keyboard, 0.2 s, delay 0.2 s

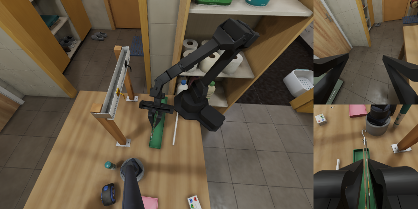R -12 551 231, -13 78 -62, -98 0 20, 7. L -671 405 -92, -38 45 81, 92 31 26, 66. Camera 654, 0 85 53, 100 0 0

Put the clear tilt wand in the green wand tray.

R> d5 f11 w5 i3 q1 l1 x7
